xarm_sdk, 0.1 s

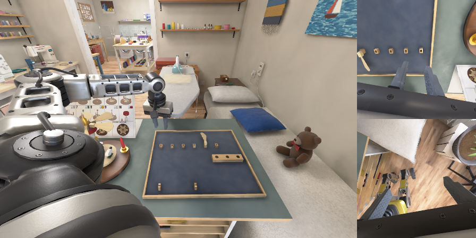R 300 -320 454, 0 0 -100, 0 -100 0, 110. L 363 505 162, 11 8 -99, -59 81 0, 35. Base. Head 50 34. Camera 97 68 538, 53 63 -56, 77 -64 0
right.set_servo_cartesian([300.1, -319.8, 454.4, 180.0, 0.0, 0.0])
right.set_gripper_position(850)
left.set_servo_cartesian([362.7, 505.0, 162.3, 179.8, 7.8, -144.2])
left.set_gripper_position(267)
base.move(0.0, 0.0, 0.0)
head.move(49.9, 34.0)

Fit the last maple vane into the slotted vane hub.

right.set_servo_cartesian([300.2, -319.8, 454.3, 180.0, 0.0, 0.0])
left.set_servo_cartesian([403.8, 480.8, 140.3, 179.8, 7.8, -140.7])
base.move(0.0, 0.1, 0.0)
